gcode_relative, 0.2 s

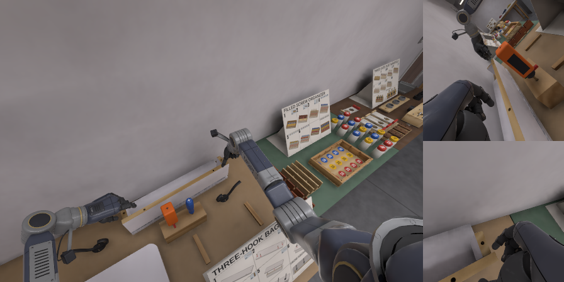R 628 -186 1028, -10 31 -94, 86 -46 -25, 34, tips 15 13 125, 15 81 126, 6 44 74, -10 40 66, -21 39 59. L 452 244 1045, 29 -23 -93, -29 90 -31, 41, tips 15 -8 124, 15 -85 125, 6 -44 74, -10 -40 66, -21 -39 59. Base. Camera 114 -16 1705, 69 -14 -71, -20 -98 0

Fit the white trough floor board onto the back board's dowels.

T1 G91 G1 X3.2 Y8.0 Z0.1 A-2.2 B-2.9 C7.6 S41.5
T2 G91 G1 X4.7 Y-9.8 Z12.2 A1.6 B3.1 C0.2 S41.5
